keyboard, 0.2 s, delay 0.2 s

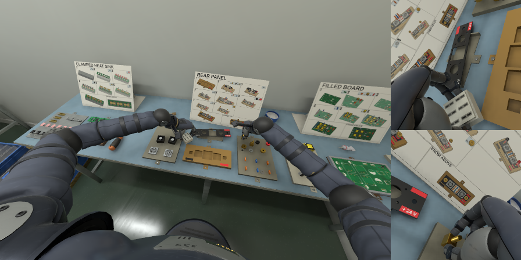R 269 570 452, 0 100 0, 18 0 98, 5, tips 15 32 124, 16 60 125, 7 45 63, -10 42 56, -22 41 51. L -46 561 438, -1 100 3, -82 0 -57, 43, tips 15 -17 124, 24 -75 126, 6 -75 126, -10 -42 56, -22 -41 51. Base. Camera 1427, 0 76 66, 100 0 0

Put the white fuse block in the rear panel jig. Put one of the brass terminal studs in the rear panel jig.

R> x5 L> d19 f1 s16 e8 x15
